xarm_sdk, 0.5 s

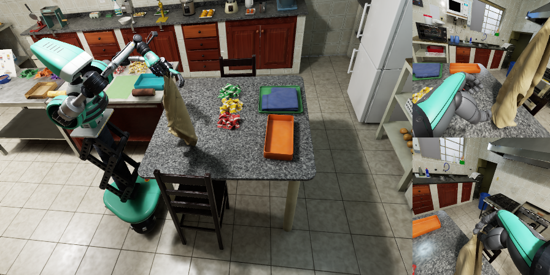R 560 32 1397, 44 5 -90, 47 -87 18, 0, tips 16 50 121, 29 53 125, 4 55 125, -13 50 121, -28 51 109. L 495 297 1137, 3 -77 -63, -98 9 -16, 55, tips 15 -12 124, 21 -82 125, 4 -82 125, -13 -83 122, -27 -85 109. Base. Camera 1069 -1245 2109, -19 71 -68, 98 14 -13
right.set_servo_cartesian([559.8, 32.1, 1396.7, 168.7, -23.9, 33.0])
right.set_gripper_position(0)
right.move_thumb(15.5, 49.7, 120.8)
right.move_index(29.0, 53.3, 124.7)
right.move_middle(4.3, 54.8, 125.2)
right.move_ring(-12.5, 49.6, 121.5)
right.move_little(-27.9, 51.5, 109.4)
left.set_servo_cartesian([495.4, 297.3, 1137.4, -166.2, -49.3, -105.9])
left.set_gripper_position(490)
left.move_thumb(14.9, -11.7, 124.5)
left.move_index(20.9, -82.0, 125.1)
left.move_middle(3.6, -82.0, 125.2)
left.move_ring(-13.0, -82.7, 121.5)
left.move_little(-27.2, -84.9, 109.1)
base.move(0.0, 0.0, 0.0)

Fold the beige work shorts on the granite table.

right.set_servo_cartesian([559.3, 23.7, 1401.7, 173.6, -28.6, 16.3])
right.move_thumb(20.5, 75.5, 104.3)
right.move_index(19.2, 36.2, 115.9)
right.move_middle(4.8, 44.3, 120.1)
right.move_ring(-12.6, 49.5, 121.5)
right.move_little(-27.8, 51.4, 109.4)
left.set_servo_cartesian([473.7, 256.1, 1108.0, -166.5, -64.1, -99.4])
left.set_gripper_position(514)
left.move_thumb(14.9, -10.8, 124.5)
left.move_index(20.8, -83.1, 125.1)
left.move_middle(3.6, -83.0, 125.2)
left.move_ring(-13.0, -83.8, 121.5)
left.move_little(-27.2, -85.8, 109.1)
base.move(0.1, -0.1, 0.0)
